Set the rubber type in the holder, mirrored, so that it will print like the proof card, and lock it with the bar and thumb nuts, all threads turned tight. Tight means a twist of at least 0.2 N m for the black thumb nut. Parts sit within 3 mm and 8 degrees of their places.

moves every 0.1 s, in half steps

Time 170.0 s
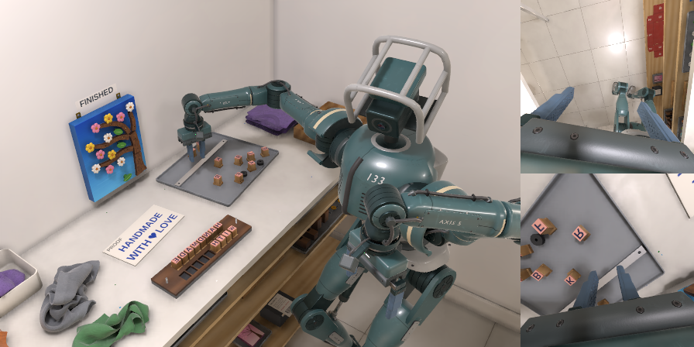C536 R435761634499600500420499439033e508706650 L551695418500600500450500586110e623657426

R458500629519450515500
R458504627519452515500e504508502 Le502500500
R462514615514460514500
R465524601510470512500
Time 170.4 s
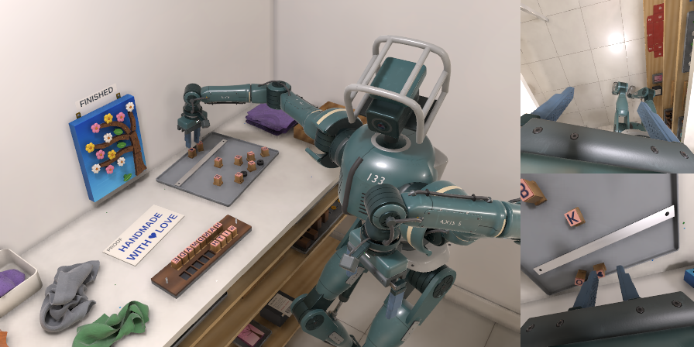C536 R427763659488599508442500418033e509707650 L551695418500600500450500586110e623657426

R476532573506482508500
R485532537
R492526512
R496516502
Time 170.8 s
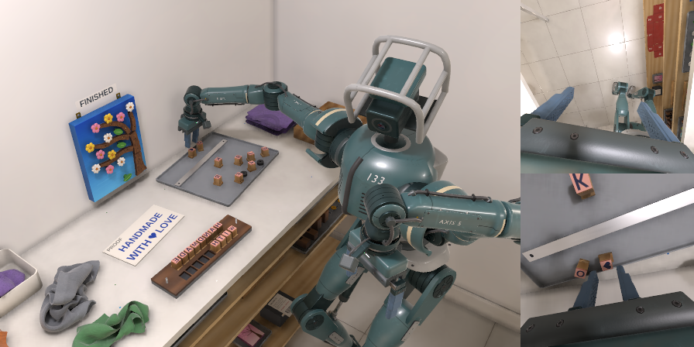C536 R424769666486599508447500415033e506707649 L551695418500600500450500586110e623657426

hold
R498502500
hold
hold
hold
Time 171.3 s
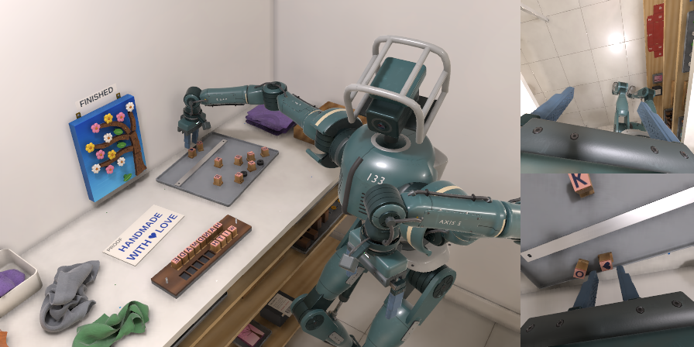C536 R424769666485599509447500415033e506707649 L551695418500600500450500586110e623657426

R500510502
R500522502
R500534500
R500538500
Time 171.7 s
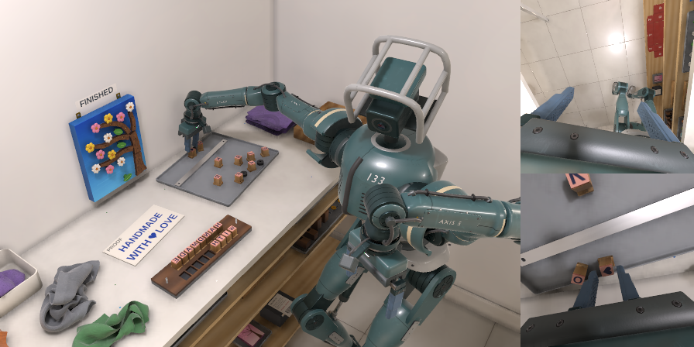C536 R424774666486599509447500415033e505707648 L551695418500600500450500586110e623657426

R500532500
R500518500
R500508500
hold
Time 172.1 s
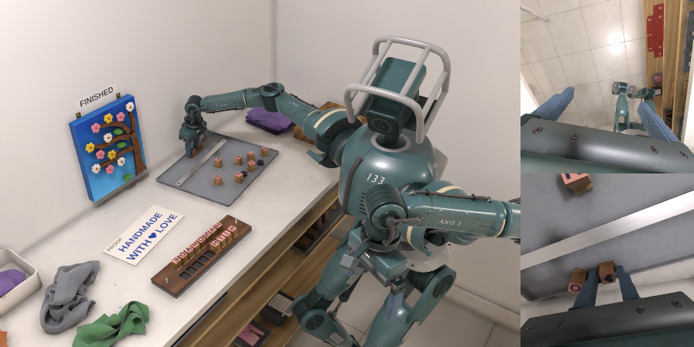C536 R424778666485599509447500415033e505708648 L551695418500600500450500586110e623657426

hold
R500500500502500500480
hold
hold
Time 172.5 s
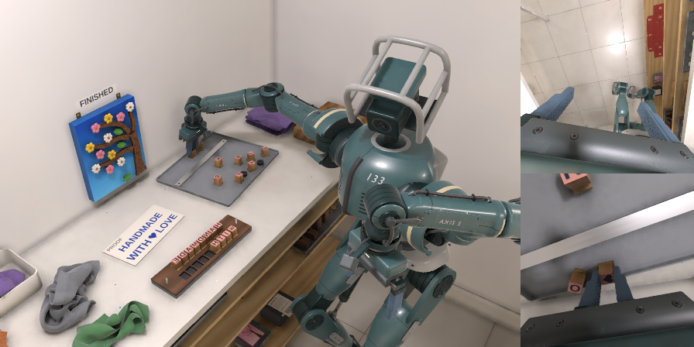C536 R424778666485598510447500415021e505708648 L551695418500600500450500586110e623657426

hold
hold
hold
R500484500
R500464500500500500490
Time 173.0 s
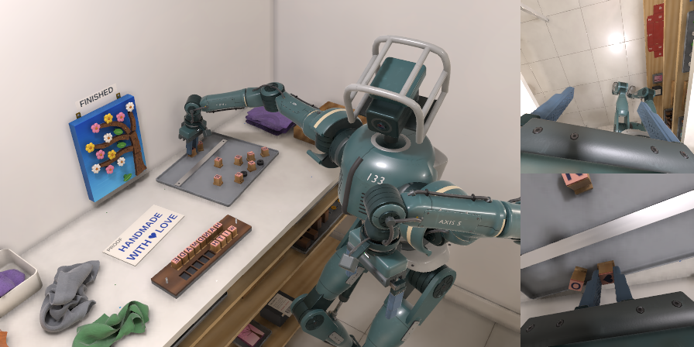C536 R424776667485598510447500415021e505708648 L551695418500600500450500586110e623657426

R502444496
R504432488500502500500
R507438466500506500500
R514452437500512500500
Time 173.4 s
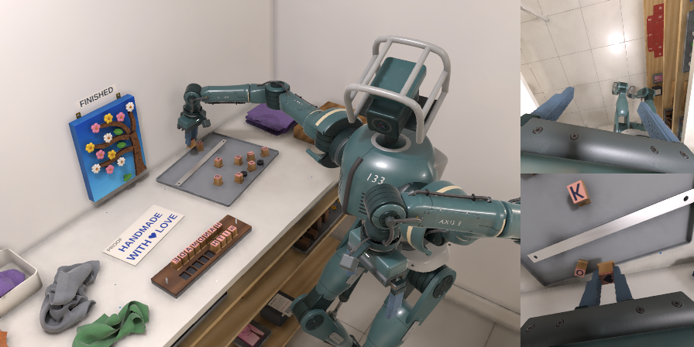C536 R425764663485598510445500416020e508707650 L551695418500600500450500586110e623657426

R521468407500524500500
R524480387498536500500
R528492375498544498500
R528496373498546498500
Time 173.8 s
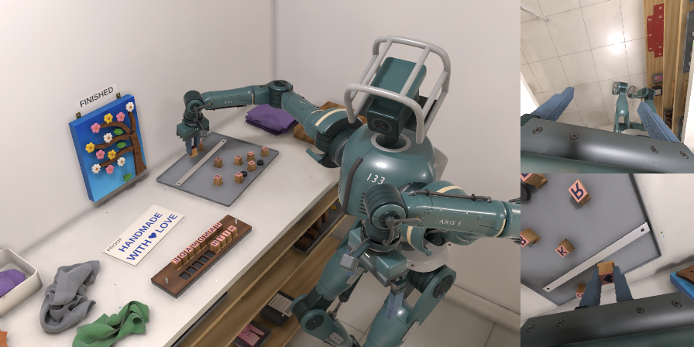C536 R430759641488598513427500432020e510707651 L551695418500600500450500586110e623657426

R528500371500546498500
R528500373498548500500
R530500373498548500500
R530498373498548498500e449490464
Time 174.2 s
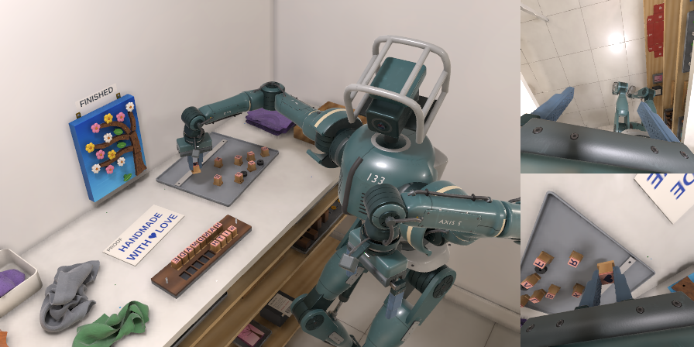C536 R437759611493598516407500464020e503706647 L551695418500600500450500586110e623657426

R528498371500548498500e442484454 Le502496500
R528498371500546500500e440482444
R528496373500546500500
R530496373498548500500
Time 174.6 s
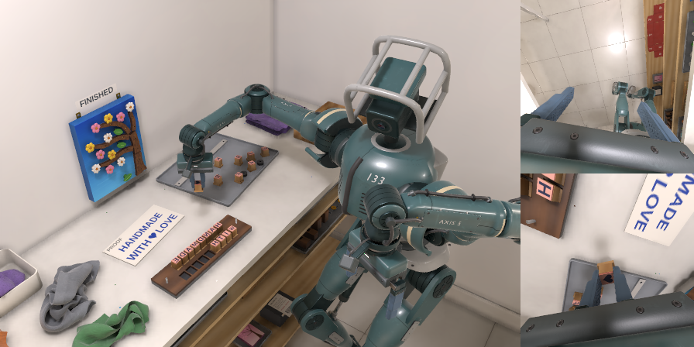C536 R443758583500598518400500497020e490703635 L551695418500600500450500586110e623657427

R530498373498548500500
R528498371498548500500
R528498371498548500500
R530498371498548500500
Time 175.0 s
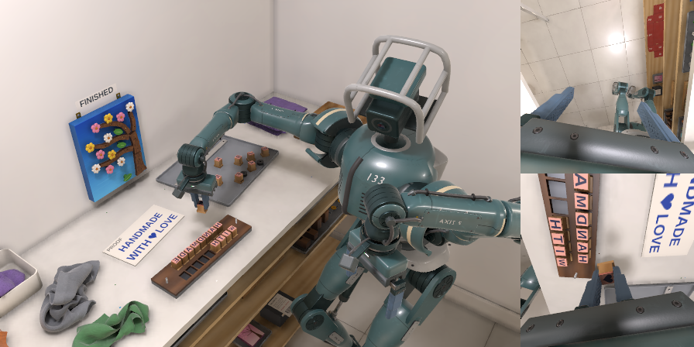C536 R449758556506598517405500531020e479701618 L551695418500600500450500586110e623657427

R530502373500546500500e461494401
R528508375500542500500e469492401
R522520391498532500500
R517532415498520500500
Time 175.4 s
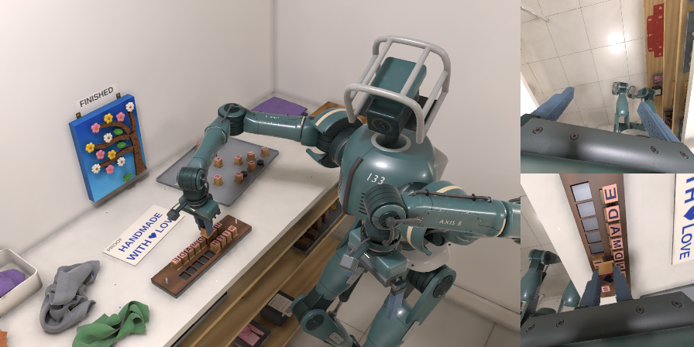C536 R454760534510598515416500554020e472701598 L551695418500600500450500586110e623657427

R510536450
R505530480500502502500
R502520496
R500510498
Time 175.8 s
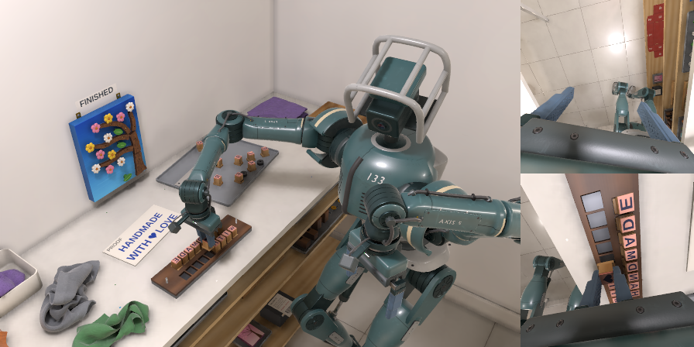C536 R456766527510598514418500557020e470704592 L551695418500600500450500586110e623657427

R498504498
hold
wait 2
R504502508
R506506512
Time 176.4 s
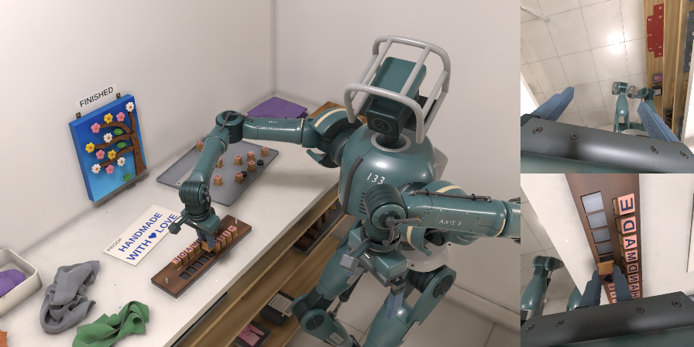C536 R456767527510599514418500557020e471704592 L551695418500600500450500586110e623657427

R504516510
R500526504
R500532502
R500532500
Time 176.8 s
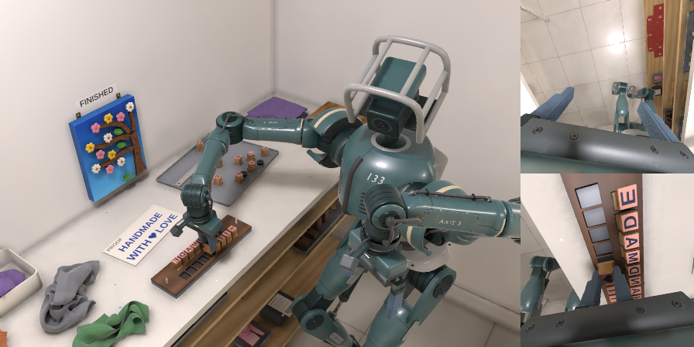C536 R457771529510598514418500557020e471706593 L551695418500600500450500586110e623657427

R500526500
R500520500
R502514500
R502512500
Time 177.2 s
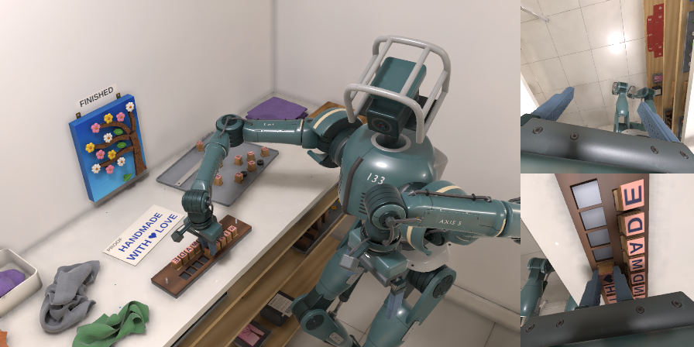C536 R457776529510599514418500557020e471708593 L551695418500600500450500586110e623657427

hold
R502504500
hold
hold
R502504500500500498512
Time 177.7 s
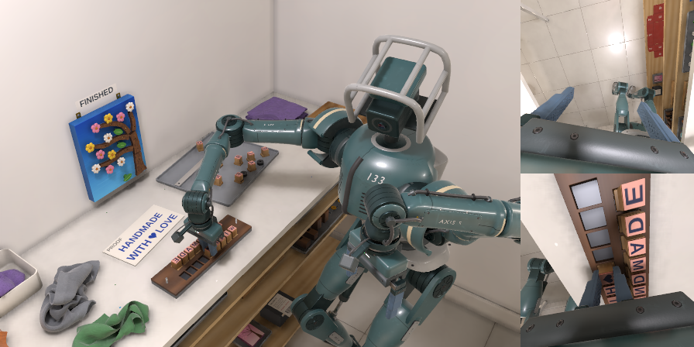C536 R457776529510599514418500557022e471708592 L551695418500600500450500586110e623657427

hold
hold
hold
R500490500
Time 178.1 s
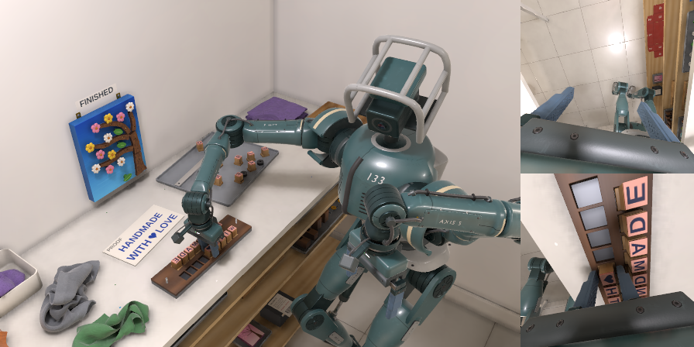C536 R457777529510598514418500557032e471708592 L551695418500600500450500586110e623657427

R500474500
R500458506500502502500
R503448518500504502500
R509448542500510500500
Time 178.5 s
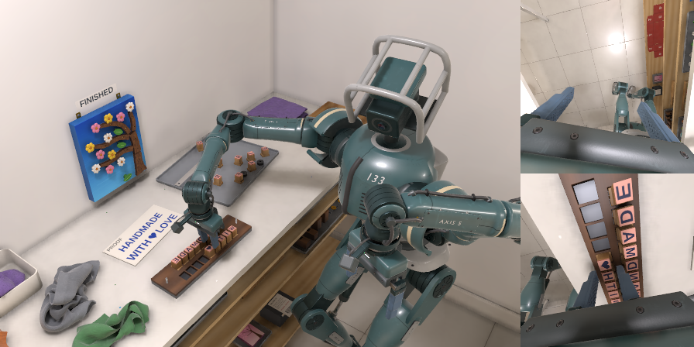C536 R457768531510599514419500559032e471705595 L551695418500600500450500586110e623657427

R516458573498524500500
R521474601498538502500
R524486619498550502500
R524492623496558502500
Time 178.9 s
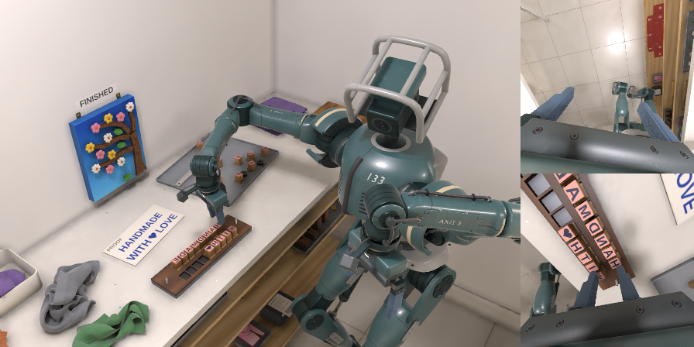C536 R462762553512599509440500580032e478703616 L551695418500600501450500586110e623657427

R524496625496562504500
R524498625498562504500
R524498627500562504500
R524498625500560504500
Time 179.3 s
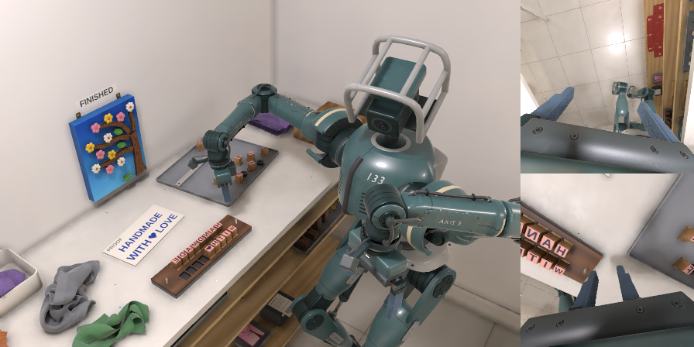C536 R467762580510599502482500598032e497705641 L551695418500600501450500586110e623657427

R524498625500560504500
R524498627500560504500e622518566
R524498629502560504500e620524552
R526500627502560504500
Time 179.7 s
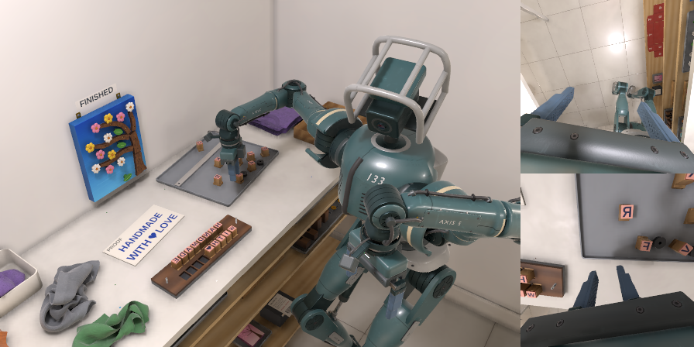C536 R472761607507600498526500597032e522709656 L551695418500600501450500586110e623657427

R524500627502560504500
R524498629504562504500e603514517
R524498629504562504500e594514509
R524500627504560504500e578514501
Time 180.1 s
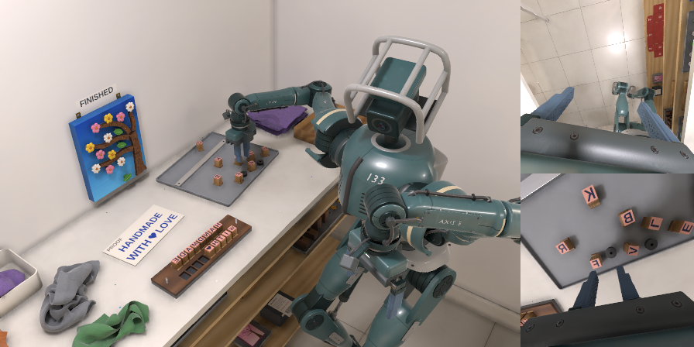C536 R477761634502600497566501575032e545712660 L551695418500600500450500586110e623657427

R524504627504558504500
R522514617504548502500
R519526599504532502500
R512532568504518500500e518508497
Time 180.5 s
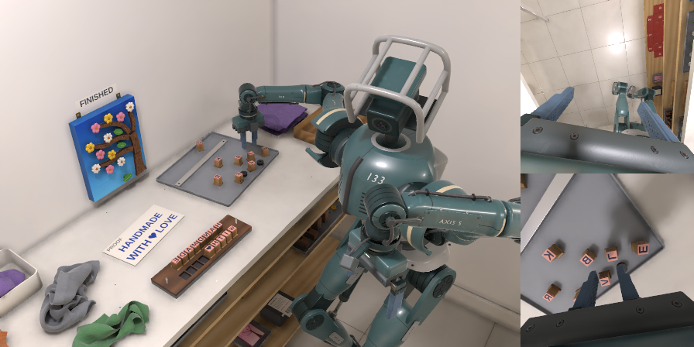C536 R482764657500600499586500552032e556713660 L551695418500600500450500586110e623657427

R505532534
R500526514
R500516504
hold
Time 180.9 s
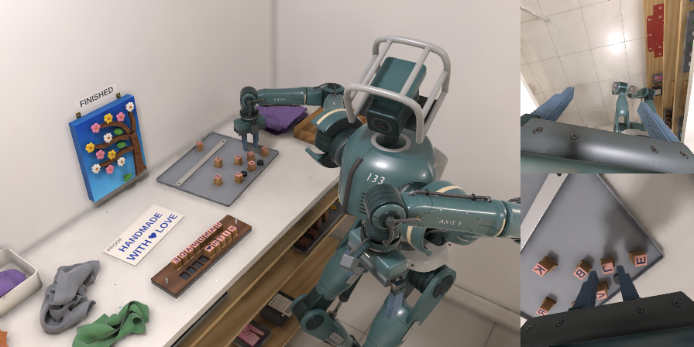C536 R482769660500600500586500550032e557715660 L551695418500600500450500586110e623657427

R500502500
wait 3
R502510498500502500500
R502520498
R500532498
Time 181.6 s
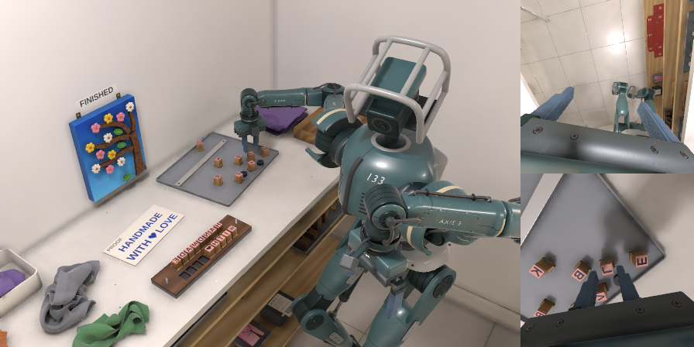C536 R482771659500600500587500550032e558715660 L551695418500600500450500586110e623657427

R500538500
R500532500
R500520500
hold
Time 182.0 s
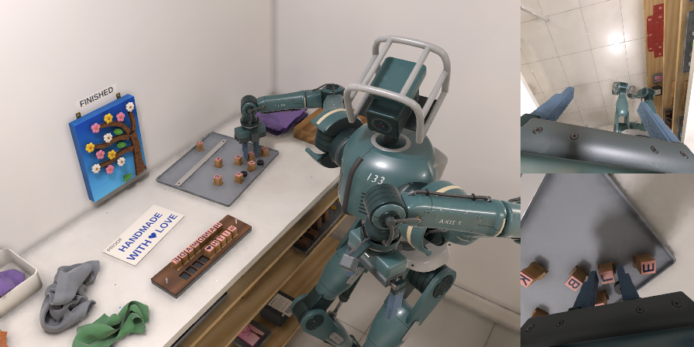C536 R483778659500600500587500550032e557715660 L551695418500600500450500586110e623657427

hold
R500500500500500500480
hold
hold
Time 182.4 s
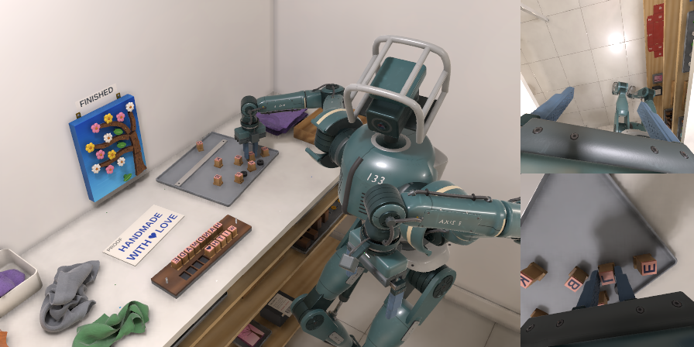C536 R482778659500600500587500550021e557715660 L551695418500600500450500586110e623657427

hold
hold
hold
R500484500e502504500
R500464500e504500500
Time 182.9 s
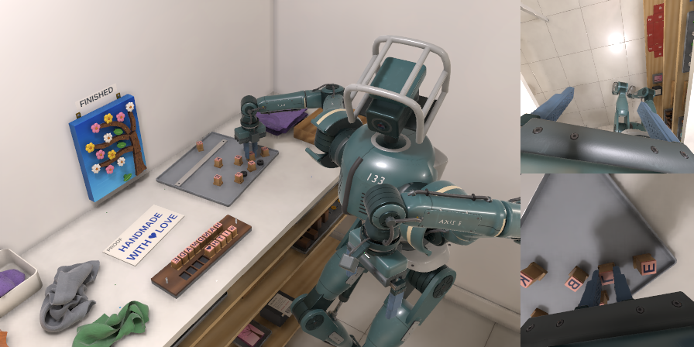C536 R482777659500600500587500550021e557715660 L551695418500600500450500586110e623657427

R500444498e500496500
R498432490
R493438466500494500500
R486452440500486500500
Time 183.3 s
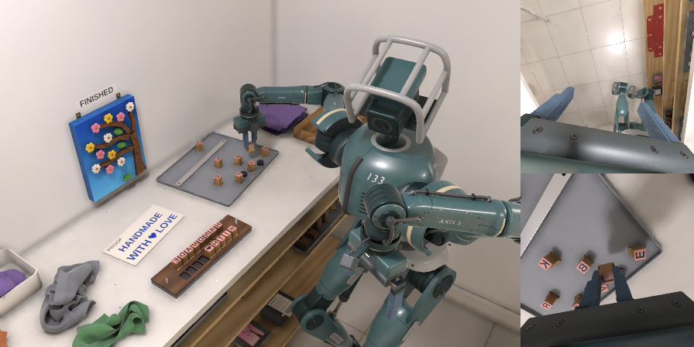C536 R482764656500600500586500551021e557713660 L551695418500600500450500586110e623657427

R479468411500470500500e464496503
R474480389500456500500e452498504
R472490377498446500500e438496502
R472496375498444500500e426496498
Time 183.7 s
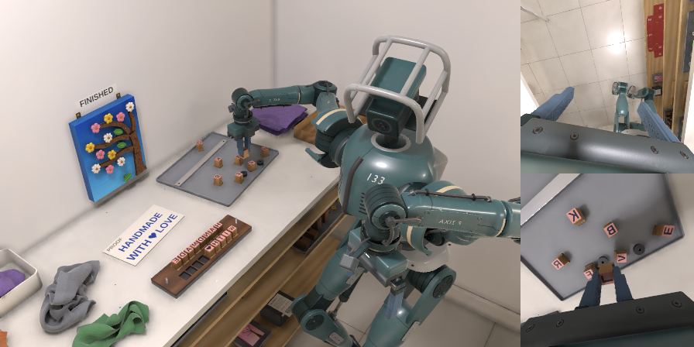C536 R478759638500600501572500570021e547712660 L551695418500600500450500586110e623657427

R472498375498442500500
R472498373500442500500
R472498373500442500500
R472498375500442500500
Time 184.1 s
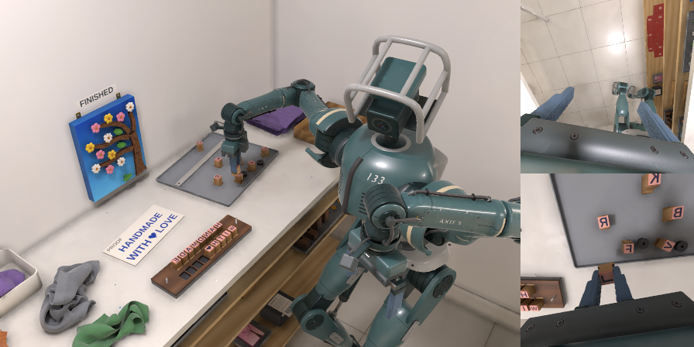C536 R471759608500600501531499595021e527709658 L551695418500600500450500586110e623657427

R472498375498442500500
R472498373498442500500
R472498375498442500500
R472496375500442500500
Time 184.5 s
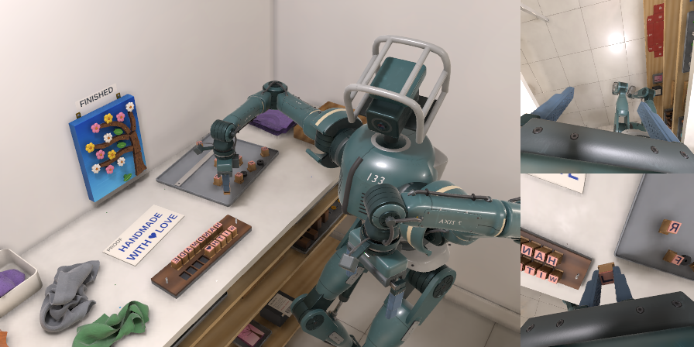C536 R465759581500600500488500599021e503706646 L551695418500600500450500586110e623657427

R472496375500442500500e403480411
R472498375498442502500
R472496375498442502500
R474498375498442500500
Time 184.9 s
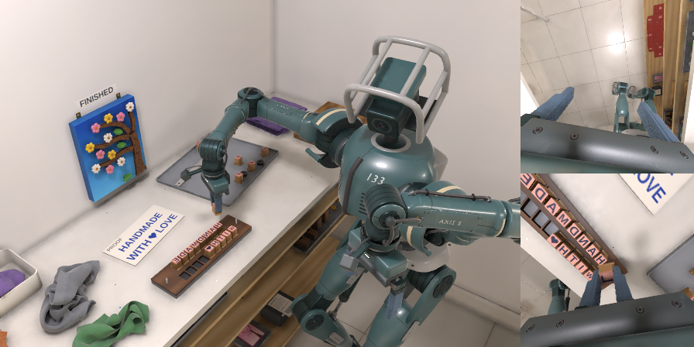C536 R459758555500600500448500585021e483702626 L551695418500600500450500586110e623657427

R472502375500444500500
R474510379500448502500
R476522395498462502500
R481532419498478500500
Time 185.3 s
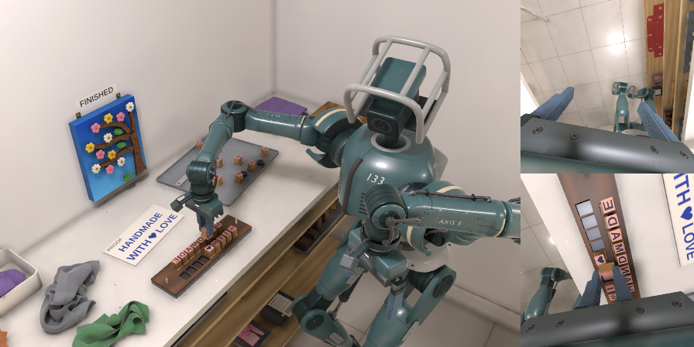C536 R454760529500600500421500561021e473702602 L551695418500600500450500586110e623657427

R486534452498490500500
R493530480
R498520496
R500510500
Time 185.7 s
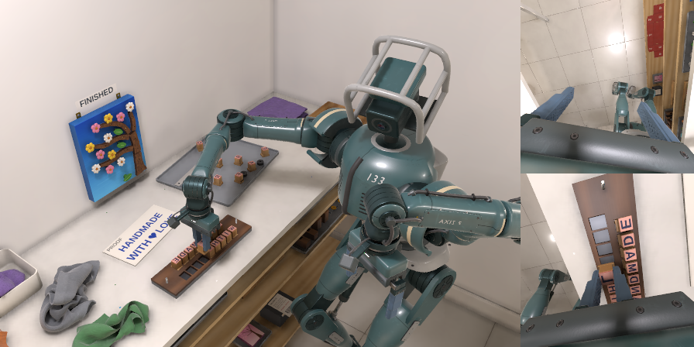C536 R452766523500600500418500557021e471705596 L551695418500600500450500586110e623657427

R500504500
hold
hold
hold
